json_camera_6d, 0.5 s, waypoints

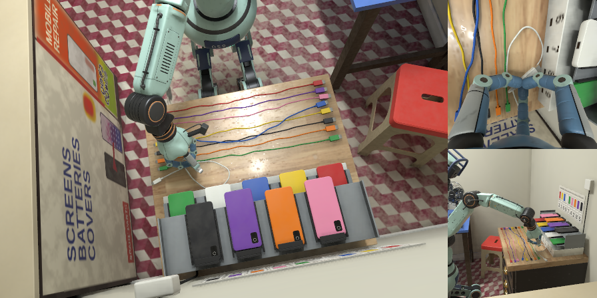R -91 42 1036, 36 54 76, -32 84 -45, 0, tips 0 -8 133, 7 4 130, -7 6 133. Base. Camera 1054, -7 -28 -96
{"arm": {"position": [-0.091, 0.042, 1.036], "rotation": [0.876, 0.077, -0.476, -0.316, 0.837, -0.447], "gripper": 0.000, "thumb": [0.000, -0.008, 0.133], "index": [0.007, 0.004, 0.130], "middle": [-0.007, 0.006, 0.133]}, "base": [0.000, 0.000, 0.000]}

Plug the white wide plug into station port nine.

{"arm": {"position": [-0.118, 0.068, 1.055], "rotation": [0.737, 0.381, -0.559, -0.639, 0.663, -0.391], "gripper": 0.000, "thumb": [0.000, -0.003, 0.129], "index": [0.003, 0.002, 0.128], "middle": [-0.001, 0.001, 0.127]}, "base": [0.000, 0.000, 0.000]}
